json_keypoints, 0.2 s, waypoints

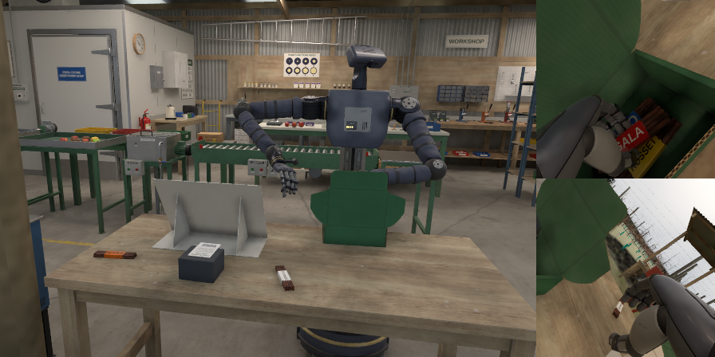R 485 -274 197, 47 8 -88, 69 59 42, 50, tips 15 14 125, 21 79 125, 4 79 125, -13 80 121, -27 82 109. L 423 -5 39, -7 2 -100, -98 21 7, 32, tips 15 -23 124, 21 -70 126, 4 -69 125, -12 -68 121, -28 -68 110. Base. Camera 2013 -104 611, -96 -16 -23, -17 99 2
{"right": {"points": [429.3, -283.6, 302.8, 461.0, -295.1, 182.4, 509.7, -253.9, 211.8], "thumb": [15.5, 14.3, 124.5], "index": [21.2, 79.5, 125.2], "middle": [3.5, 79.4, 125.4], "ring": [-12.7, 80.0, 121.4], "little": [-27.0, 82.3, 109.3]}, "left": {"points": [432.0, -7.6, 158.9, 398.1, -0.1, 41.1, 448.8, -10.7, 37.3], "thumb": [14.8, -22.7, 124.2], "index": [20.7, -69.7, 125.5], "middle": [4.1, -69.5, 124.8], "ring": [-12.1, -68.1, 121.4], "little": [-27.9, -67.7, 109.5]}, "base": [0.0, 0.0, 0.000]}

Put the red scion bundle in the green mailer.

{"right": {"points": [434.4, -276.9, 304.3, 470.7, -293.7, 186.0, 512.2, -245.0, 212.0], "thumb": [15.5, 15.3, 124.5], "index": [21.2, 80.0, 125.2], "middle": [3.5, 79.7, 125.3], "ring": [-12.7, 80.2, 121.4], "little": [-28.0, 81.3, 109.3]}, "left": {"points": [431.4, -7.2, 175.8, 396.0, 0.7, 58.1, 449.6, -10.5, 54.1], "thumb": [14.8, -20.7, 124.2], "index": [20.7, -72.7, 125.5], "middle": [4.1, -71.5, 124.8], "ring": [-12.1, -70.1, 121.4], "little": [-27.9, -69.7, 109.5]}}
